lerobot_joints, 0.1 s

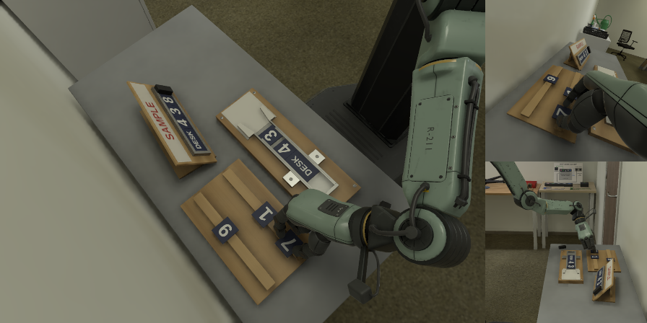R joints -40 22 57 -43 -88 139, 586 214 837, 39 2 -92, 7 -100 1, 12, tips 20 34 149, 21 79 150, 8 52 89, -13 48 79. Torso joints 792. Base. Camera 665 256 1457, -16 -35 -92, -80 59 -9
{"j1.pos": -40.4, "j2.pos": 21.6, "j3.pos": 57.1, "j4.pos": -42.6, "j5.pos": -88.0, "j6.pos": 139.2, "grip.pos": 11, "thumb_x.pos": 19.6, "thumb_y.pos": 34.0, "thumb_z.pos": 148.9, "index_x.pos": 20.6, "index_y.pos": 78.7, "index_z.pos": 150.1, "middle_x.pos": 8.3, "middle_y.pos": 52.3, "middle_z.pos": 89.4, "ring_x.pos": -13.2, "ring_y.pos": 48.2, "ring_z.pos": 79.4, "t1.pos": 792.2, "forward.pos": 0.0, "left.pos": 0.0, "turn_left.pos": 0.0}

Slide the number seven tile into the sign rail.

{"j1.pos": -40.4, "j2.pos": 21.6, "j3.pos": 57.2, "j4.pos": -42.5, "j5.pos": -88.0, "j6.pos": 139.1, "grip.pos": 5, "thumb_x.pos": 19.5, "thumb_y.pos": 37.9, "thumb_z.pos": 148.8, "index_x.pos": 20.6, "index_y.pos": 73.7, "index_z.pos": 150.1, "middle_x.pos": 8.2, "middle_y.pos": 52.3, "middle_z.pos": 89.5, "ring_x.pos": -13.2, "ring_y.pos": 48.7, "ring_z.pos": 78.8, "t1.pos": 792.2, "forward.pos": -0.2, "left.pos": 0.0, "turn_left.pos": 0.0}
